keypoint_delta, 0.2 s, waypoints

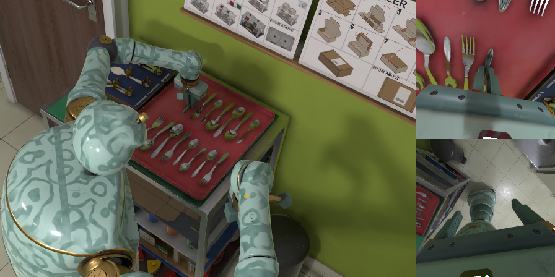R 151 1074 646, 0 100 0, 26 0 -97, 110. L 30 1335 1331, 6 99 11, -83 -1 56, 8. Base. Camera 2225, 5 75 66, 100 -7 0

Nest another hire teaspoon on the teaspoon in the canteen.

R500500500 L499476501502499496495499502
